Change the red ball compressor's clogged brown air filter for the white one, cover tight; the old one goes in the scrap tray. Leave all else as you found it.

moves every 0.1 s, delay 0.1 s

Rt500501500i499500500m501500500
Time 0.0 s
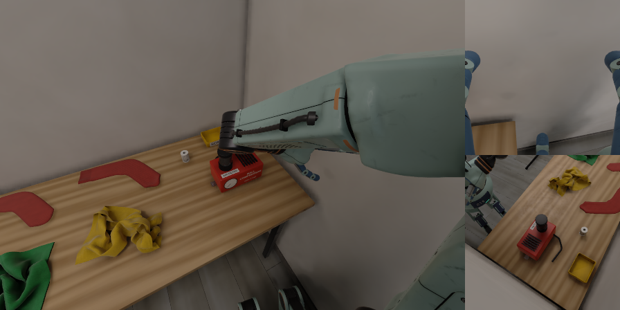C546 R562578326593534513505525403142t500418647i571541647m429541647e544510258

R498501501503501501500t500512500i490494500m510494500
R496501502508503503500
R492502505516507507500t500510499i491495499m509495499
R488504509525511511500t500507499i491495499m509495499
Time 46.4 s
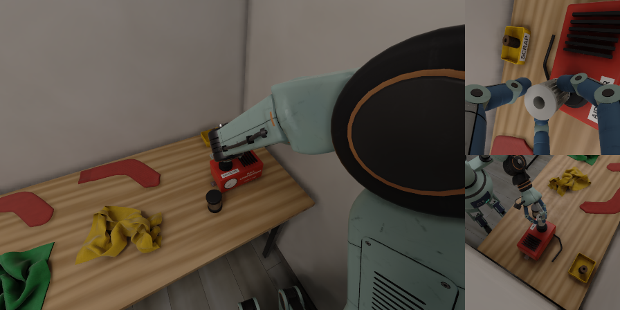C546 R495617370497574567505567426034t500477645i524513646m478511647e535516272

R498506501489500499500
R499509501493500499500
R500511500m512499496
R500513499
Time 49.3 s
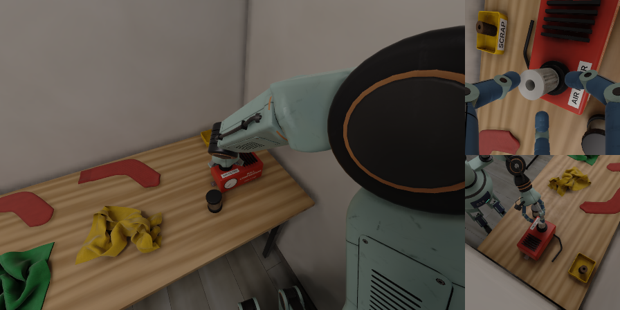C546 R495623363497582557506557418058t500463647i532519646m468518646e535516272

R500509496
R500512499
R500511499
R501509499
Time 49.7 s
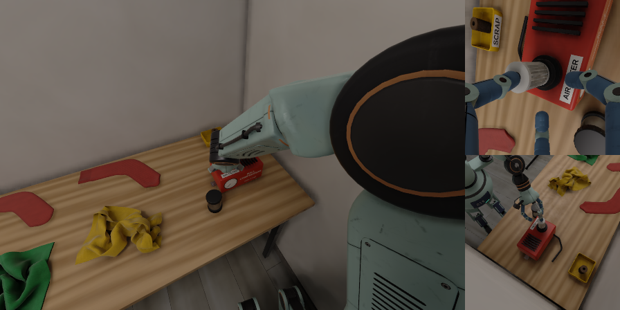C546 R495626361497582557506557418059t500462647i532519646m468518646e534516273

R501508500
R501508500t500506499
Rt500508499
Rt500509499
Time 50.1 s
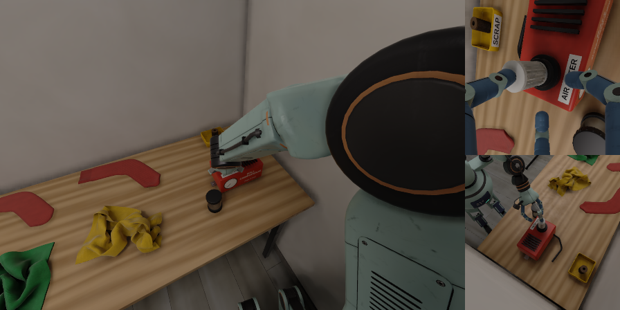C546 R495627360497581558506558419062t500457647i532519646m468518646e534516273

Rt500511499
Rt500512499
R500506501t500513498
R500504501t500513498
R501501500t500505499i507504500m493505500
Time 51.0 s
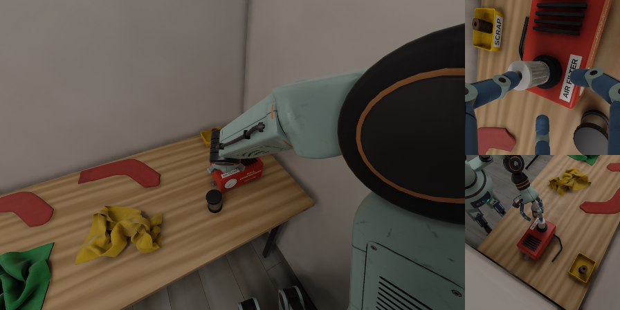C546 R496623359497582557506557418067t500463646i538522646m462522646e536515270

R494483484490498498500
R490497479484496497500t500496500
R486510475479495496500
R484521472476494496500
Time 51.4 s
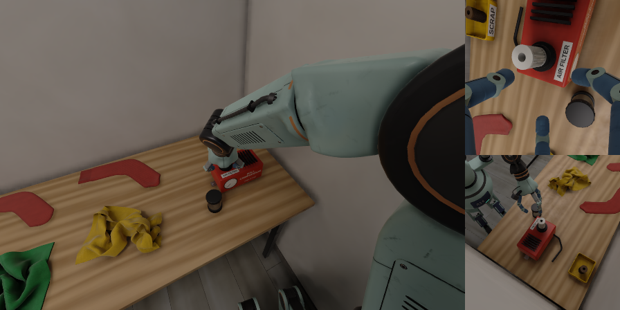C546 R493616353498589545510545411073t500456646i539522646m461523646e538513266

R483526472475494497500
R485527474477494498500
R489526481483495498500
R493524487488497499500
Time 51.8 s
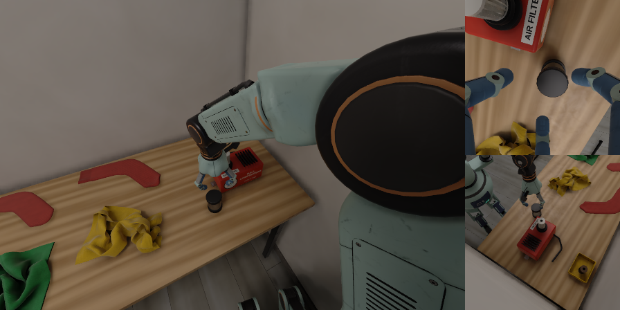C546 R486626340499599511520511403074t500455646i539522646m461523646e531518274

R496519493
R499512498498499500500
R500505500
hold
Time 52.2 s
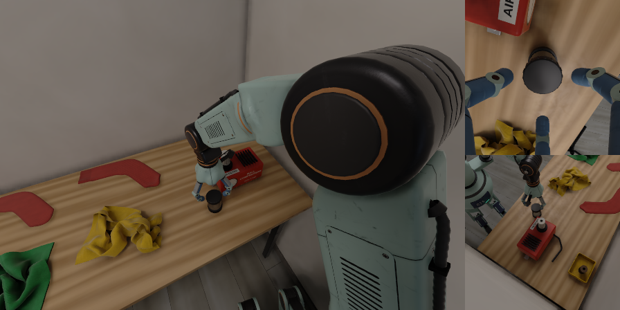C546 R484634336500600500523500403074t500455646i539522646m461523646e527522280

hold
hold
R501506500
R501512500
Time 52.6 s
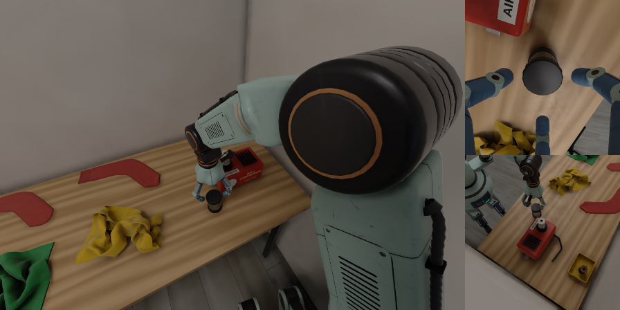C546 R484635336500600500523500403074t500455646i539522646m461523646e527522280

R501519500
R500523500
R500519500
R500512500t500504500i496498500m504498500
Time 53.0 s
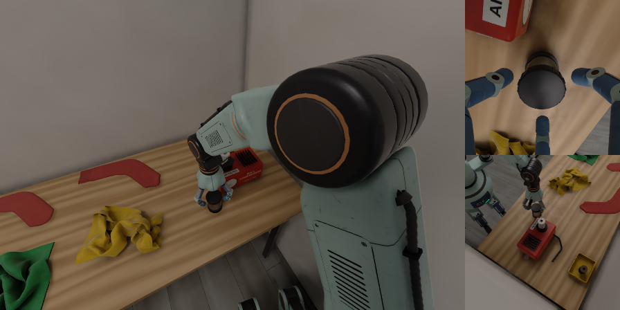C546 R484643336500600500523500403074t500455646i539522646m461523646e525524283

R501505500
Rt500504500i496498500m504497500
R500500500t500504500i496498500m504497500
Rt500504500i496498500m504498500
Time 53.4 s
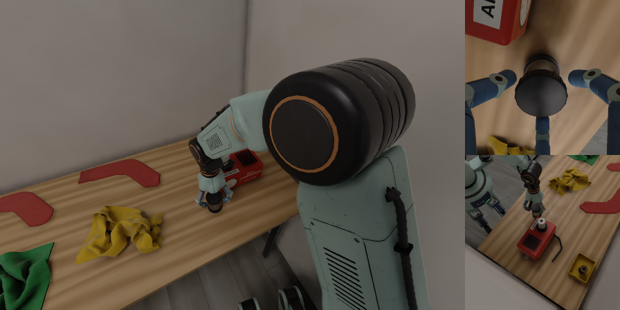C546 R484645336500600500523500403065t500459646i535520646m465520646e524525284

Rt500504500i496498500m504498500
Rt500504500i496497500m504498500
Rt500504500i496497500m504498500
Rt500504500i496498500m504498500
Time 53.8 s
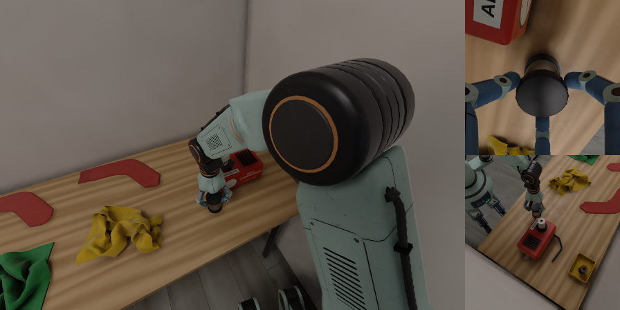C546 R484645336500600500523500403055t500464646i530518646m469518646e524525284

Rt500504499i494496498m506496498
Rt500517494i479488491m521487491
R500499500t500528488i466480481m534480481
R500494500t500531486i463478477m538479477
R500488500
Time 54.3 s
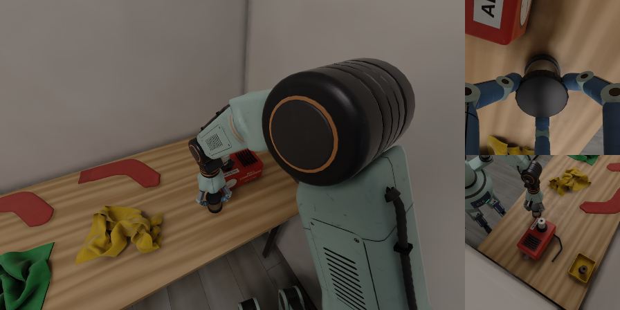C546 R484645336500600500523500403050t500466646i528516646m471516646e524525284

R501477502i464479478m537479477
R502466505
R503456510
R505451516
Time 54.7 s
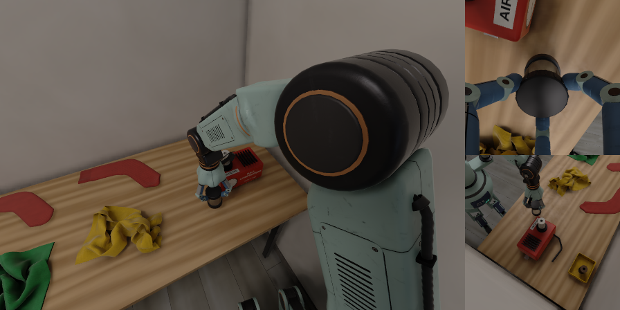C546 R485635337500600500523500403050t500467645i528516646m472517646e527522281

R506448521
R507448524499501500500
R509452528
R510459531
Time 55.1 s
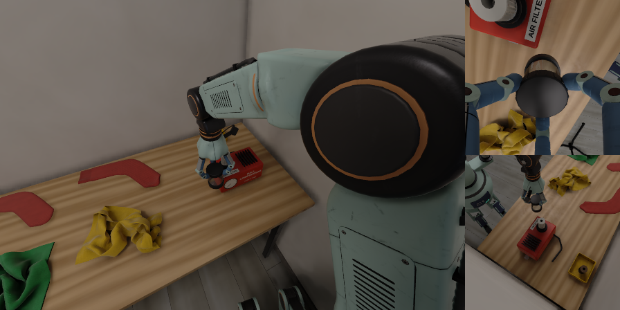C546 R487613345500600500523500403050t500467645i528516646m472517646e531519278

R511470536
R512482539500501500500
R511495536
R509503530
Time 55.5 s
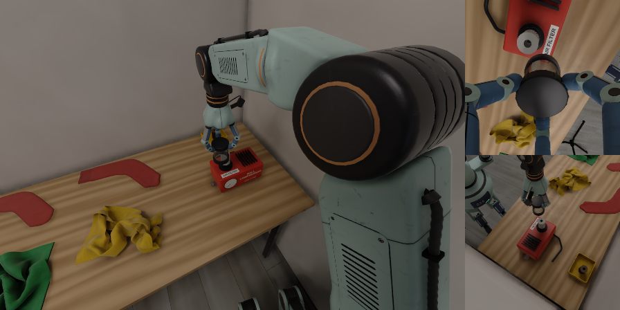C546 R492599360500600499522499402049t500467645i528516646m472517646e531523284

R505506518
R502505508
R501503503
Ri463480478m537478477
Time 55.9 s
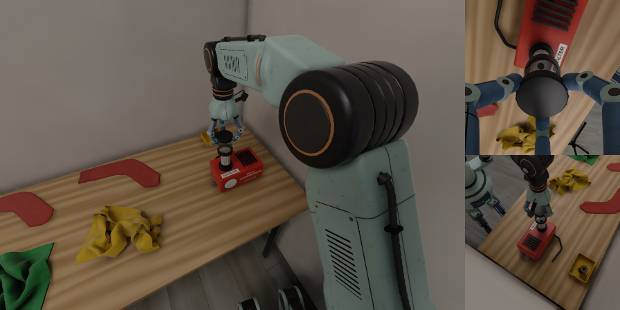C546 R495601369500600499522499402049t500467645i528516646m472517646e530528291

hold
hold
R500503499
R499508499500501500500
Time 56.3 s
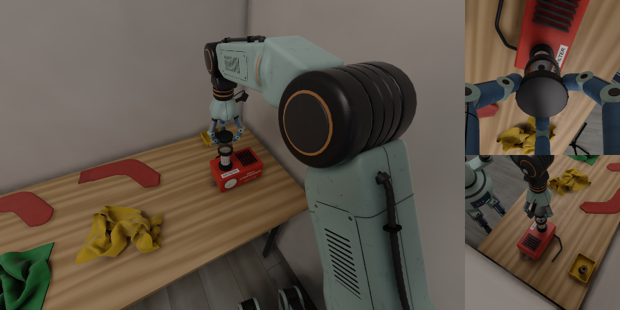C546 R495601369500600500522500402049t500467645i528516646m471516646e530528291

R499515500
R500521500
R500525500
R500526500
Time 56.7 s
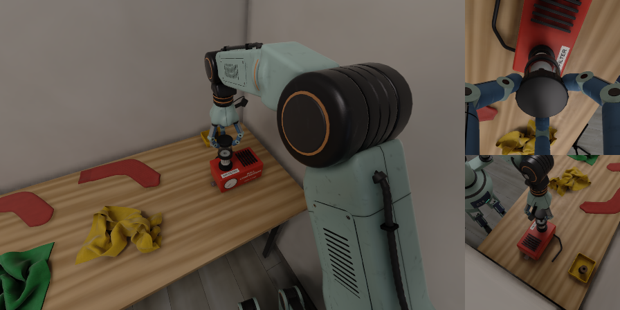C546 R495607369500600500521500402049t500467645i528516646m471516646e530529292

R500522500
R500516500
R500509500
R500505500
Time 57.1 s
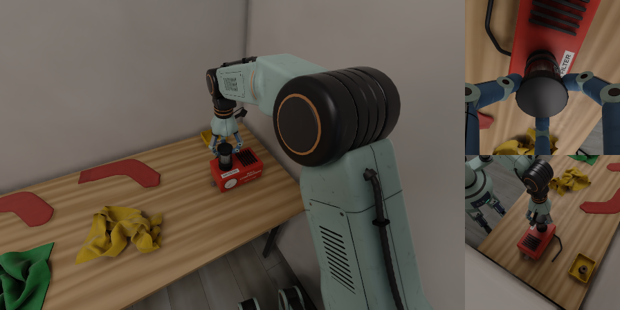C546 R495616369500600499521500402049t500467645i528516646m471516646e529530293

hold
hold
R500501499500511500500
R500501499500525500500
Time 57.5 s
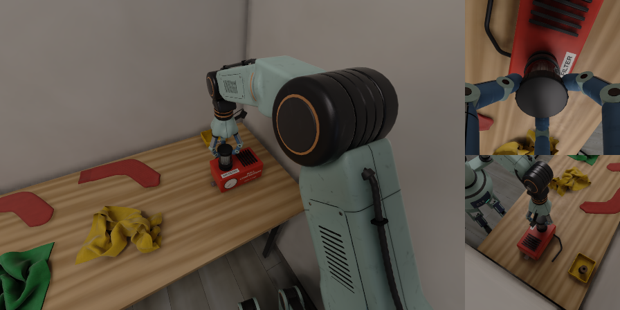C546 R495618369500600500519500402049t500467645i528516646m471516646e529531294

R500501499500539500500
R500501500500550500500
R501501500500555500500
R501501500500556500500
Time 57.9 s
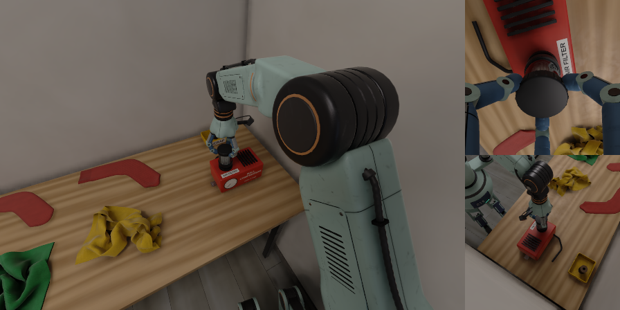C546 R495618369500600500459500409049t500467645i528516645m471516646e529530293

R501501500500557500500
R501501500500556500500
R501501500500557501500
R501501500500558501500
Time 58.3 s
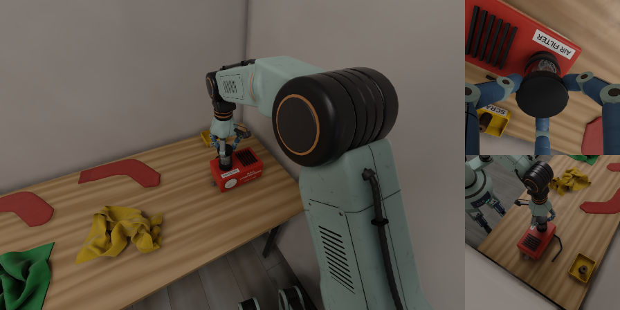C546 R495618369500600500404500470049t500467645i528517645m471517646e529530293

R501501500500557500500
R501501500500557500500
R501501500500556500500
R501501500500557500500
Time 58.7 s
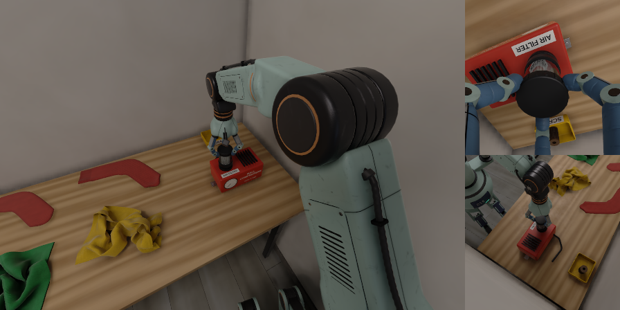C546 R495618369500600500414500552049t500468645i528517646m471517646e529530293

R501501500500557500500
R502501500500556501500
R502501500500557501500
R501501499500557500500
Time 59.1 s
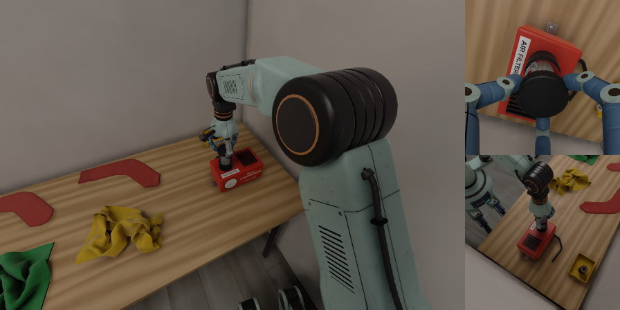C546 R495618369499600500481500598049t500468645i528517646m472517646e529531294

R501501499500557500500
R502501499500557500500
R502501499500556500500
R501502499500557500500
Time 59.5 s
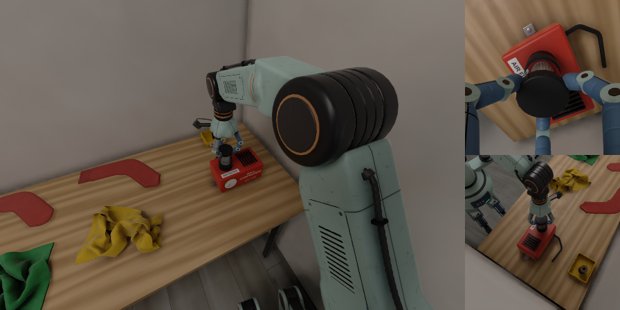C546 R495618369500600500561500579049t500467645i529516646m472517646e529530293

R501501499500557500500
R501501499500556500500
R501502499500556500500
R501501499500557500500
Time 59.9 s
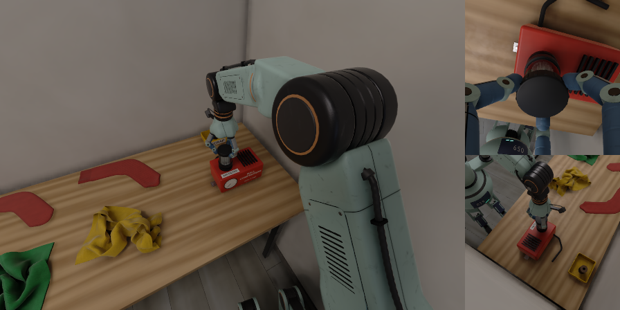C546 R495618369500600500600500507049t500467645i528516646m472517646e529531293

R501501499500557500500
R501502499500554500500
R501501499500545500500
R501501499499531500500t500523491i470485485m529482485
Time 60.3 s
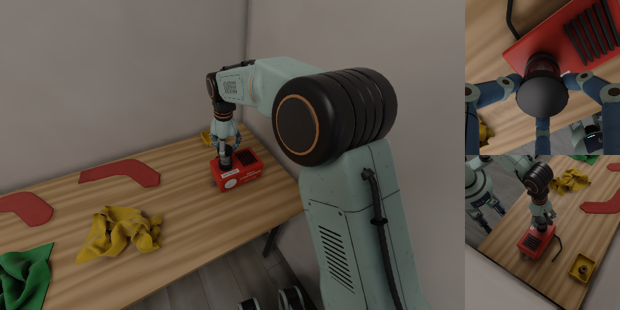C546 R495618369500600500574500433049t500467645i528516646m472517646e529531294

R501501499500517500500t500508498i489494497m511494497
Rt500499500i501500500m500501500
R500501499500501500500t500497500i503501500m498502500
Rt500496500i504503500m496503500
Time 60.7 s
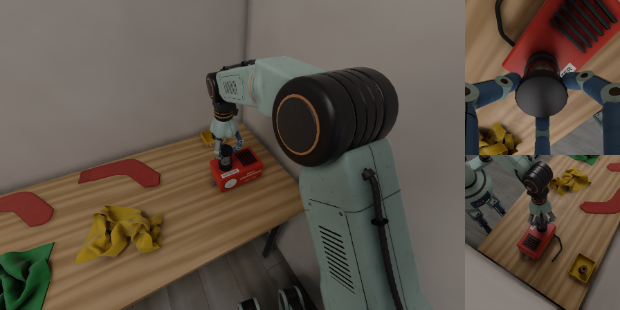C546 R495618369500600500558500419053t500464646i530516646m470517646e529530294

Rt500495500i505504500m495503500
Rt500495500
Rt500498501
hold
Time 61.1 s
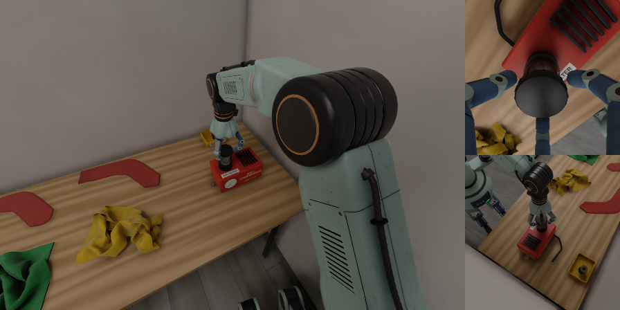C546 R495618369500600500558500419065t500459646i535520646m466520646e529531294

R500500500500498500500
R500500500500487500500
R500500500500474500500
R501500500500459500500
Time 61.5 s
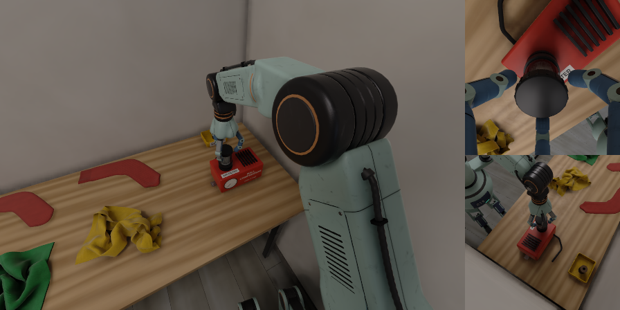C546 R495618369500600500569500427065t500459647i535520646m465520646e529531294

R501500500500448500500
R500500500500442500500
R500500500500440499500
R500500500500440499500
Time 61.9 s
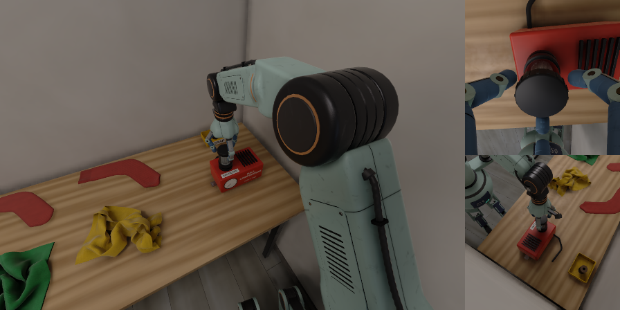C546 R495618369500600500599500485065t500459647i535520646m465520646e529531294

R500500500500441500500
R500500500500441500500
R500500500500441500500
R500500500499441500500
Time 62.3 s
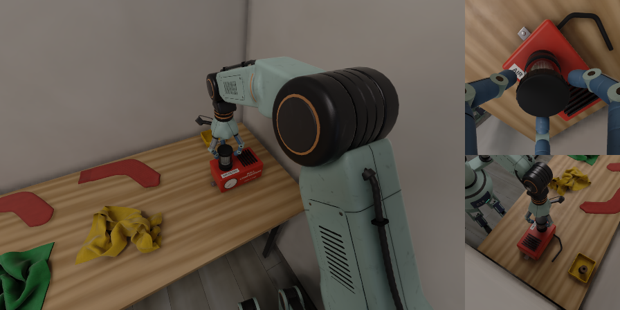C546 R495618369500600500565500576065t500459647i535520646m465520646e529530293

R500500500500441499500
R500500500500440500500
R500499500500440500500
R500500501500440500500
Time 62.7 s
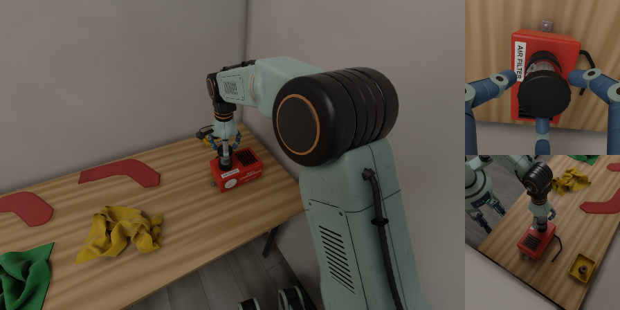C546 R495618369500600500482500598065t500459647i535520646m465520646e529530294

R500500500500441499500
R500500500500441499500
R500500500500440500500
R500500500500440500500
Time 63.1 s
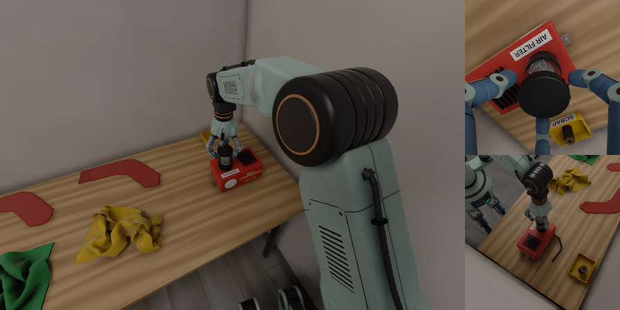C546 R495618369500600500418500557065t500459647i535520646m465520646e529531293

R500500500500443499500
R500500500500454499500
R500500500500466500500t500505500i496498501m504498501
R500500500500481500500
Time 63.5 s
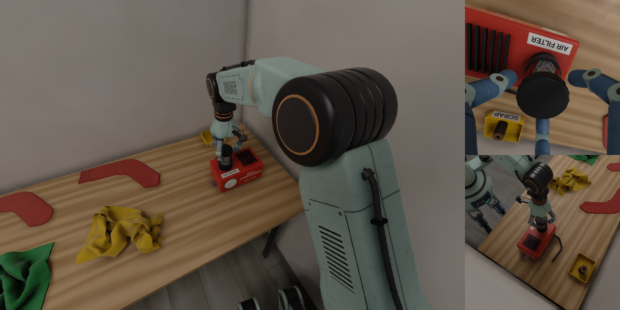C546 R495618369500600500404500474065t500459647i535520646m465520646e529531294

Rt500505500i496498500m504497500
Rt500505500i495497500m505497500
Rt500505500i495497500m501500500
Rt500501500
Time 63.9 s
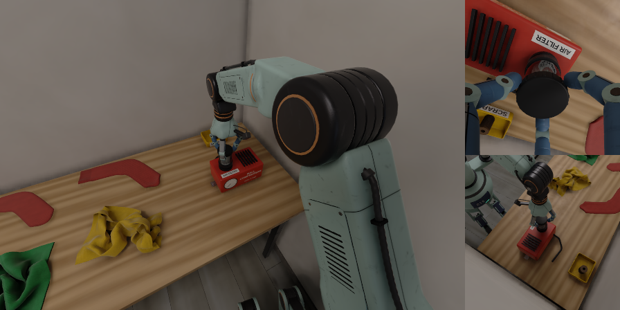C546 R495618369500600500407500463054t500466647i530517647m468518647e529531294

Rt500507498i492496497m509494497
Rt500519493i477487490m525485489
Rt500530486i465480479m538478478
Rt500532484i462478476m540477475
R500499500500502500500t500531485m539477476
R500499500500512500500
R500500500500525500500
